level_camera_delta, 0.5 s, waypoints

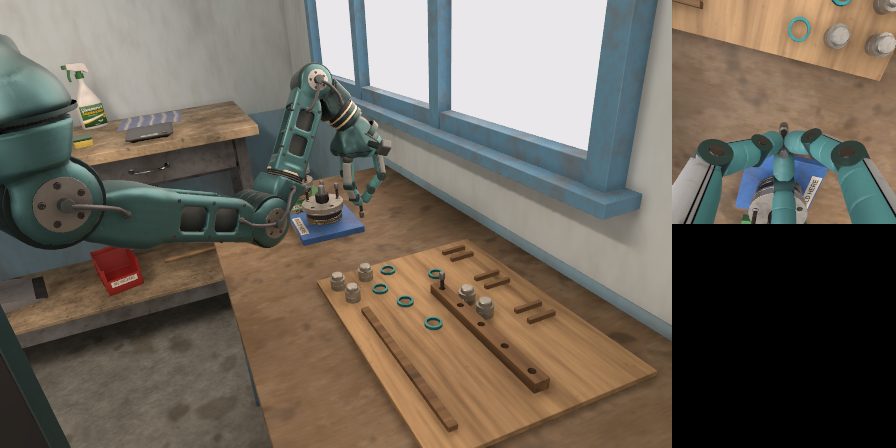R 12 366 889, 0 100 0, -100 0 -6, 4, tips 0 -10 152, 8 5 152, -10 6 152. Base. Camera 498, -4 43 90, 99 10 0

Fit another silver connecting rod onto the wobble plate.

R419504590501487500496t500513493i483490489m518490489 B500500500
